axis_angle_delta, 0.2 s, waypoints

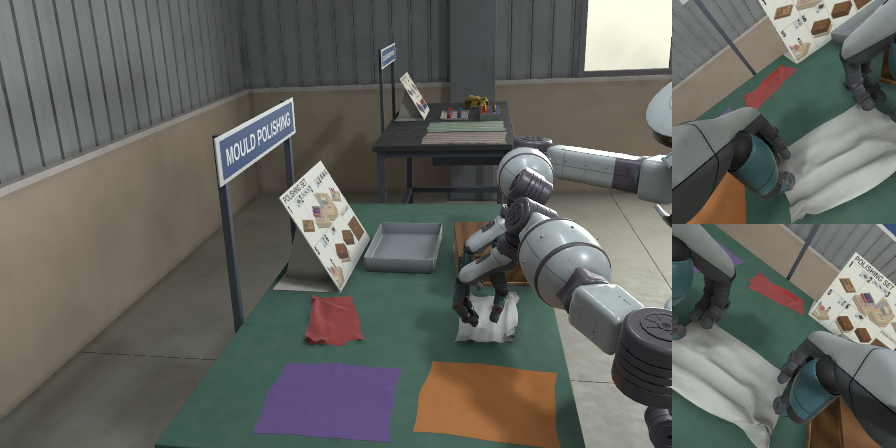R 617 -20 52, -9 -2 -100, 100 2 -9, 22, tips 21 36 153, 30 79 155, 5 79 155. L 626 169 53, -9 0 -100, -99 4 9, 23, tips 21 -36 153, 30 -80 155, 6 -79 155. Base. Camera 627 1549 733, 22 -92 -31, -98 -21 -6

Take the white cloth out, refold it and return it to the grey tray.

right position: 0.0 0.1 -0.1; rotation: 0.37 -0.92 -0.11 0.2; gripper: 2.1; thumb: 0.0 0.2 0.0; index: 0.0 -0.2 0.0; middle: 0.0 -0.2 0.0
left position: 0.0 0.1 0.0; rotation: -0.10 -0.99 -0.11 0.4; gripper: 2.1; thumb: 0.0 -0.2 0.0; index: 0.0 0.3 0.0; middle: 0.0 0.2 0.0
base: 0.0 0.0 0.0
